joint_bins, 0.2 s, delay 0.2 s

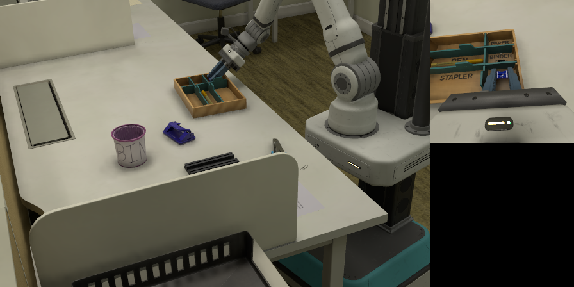R joints 89 27 123 83 46 40, 230 -490 36, 72 -26 -64, -33 -94 1, 25. Torso joints 311. Base. Camera 1336 1058 870, -50 -70 -50, -80 60 -5

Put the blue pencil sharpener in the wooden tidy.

128 128 128 128 128 127 92 128 128 128 128
